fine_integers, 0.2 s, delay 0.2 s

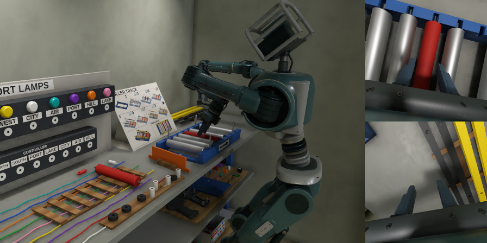R 528 -550 971, 0 0 -100, 90 -43 0, 44. L 388 -128 889, 43 -6 -90, -15 -99 0, 44. Base. Camera -70 1342 1365, 35 -90 -27, -93 -37 4
52810,-55042,97063,-26556,-16757,51,4413,38824,-12831,88885,30233,-2310,6889,4413,0,0,0

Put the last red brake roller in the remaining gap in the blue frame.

52776,-55042,97099,-26558,-16758,50,4413,39624,-9098,96417,30233,-2315,6901,4413,4,5,0
